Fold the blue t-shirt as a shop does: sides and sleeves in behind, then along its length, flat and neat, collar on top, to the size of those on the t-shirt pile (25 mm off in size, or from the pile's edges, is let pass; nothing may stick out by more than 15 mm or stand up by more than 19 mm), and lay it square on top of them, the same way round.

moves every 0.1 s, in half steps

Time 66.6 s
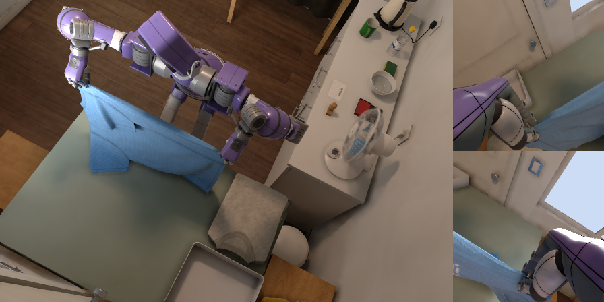C565 R419815449510599501458505409000t516530623i521546624m503545624r487547622e396813522 L555815385494599509542494591001t515470624i521454624m503454625r487453622e625812418

hold
hold
hold
hold
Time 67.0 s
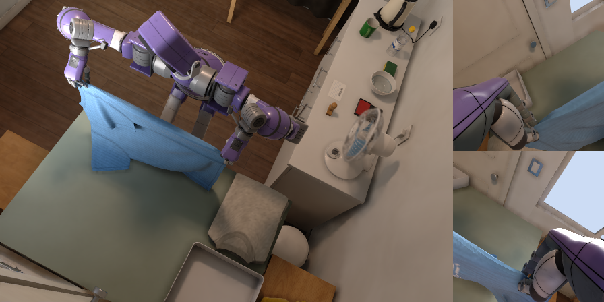C565 R419815449510599501458505409000t516530623i521546624m503545624r487547622e396813522 L555815385494599509542494591001t515470624i521454624m503454625r487453622e625812418

hold
hold
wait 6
R496482493497500503500 L496484491496500501500
R492466483493500504500 L490468481491500502500e488488484
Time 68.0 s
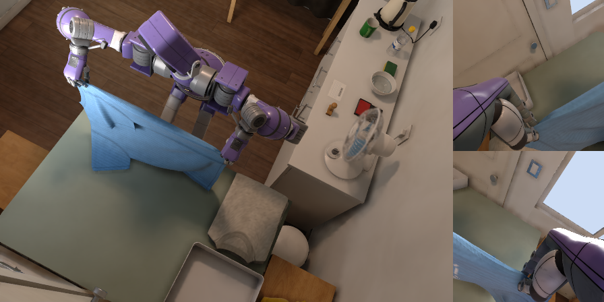C565 R419812448509600499458503409000t516530623i521546624m503545624r487547622e396812521 L554813383494600507542496591001t515470624i521454624m503454625r487453622e624812417

R490460477490500506500 L490460477489500503500
R490462477492500506500 L490460477489500503500
R491460479492500506500e495486472 L491460479491498504500
R491460479492500506500e496484474 L491460479491498504500
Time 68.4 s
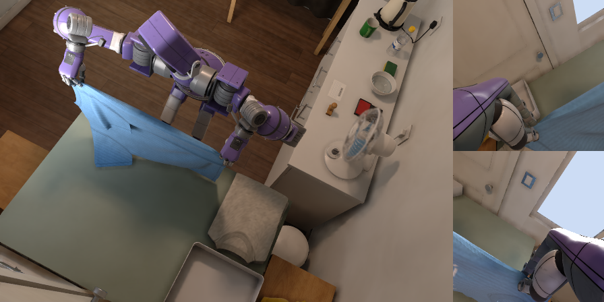C565 R416804443505600493458496409000t516530623i521546624m503545624r487547622e394810514 L552804378491600500541504591001t515470624i521454624m503454625r487453622e621809412

R491458479490500506500e495488470 L489458479489500503500
R489460479490500506500e498486468 L490460477489500501500
R489460479492500506500 L490460477489500503500
R489462479492500506500 L491462479489500503500
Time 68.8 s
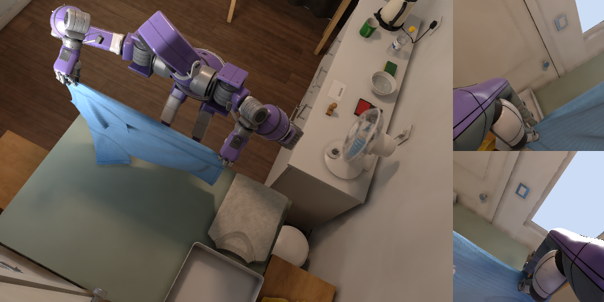C565 R414796438501599487458489410000t516530623i521546624m503545624r487547622e394807507 L550796373489599492541512590001t515470624i521454624m502454625r487453622e616806408

R491460479490500506500 L491462479489500503500
R489460479490500508500 L490462477491500502500
R488466474490500508500 L488464474489500503500
R487472472490500506500 L487470472489500503500
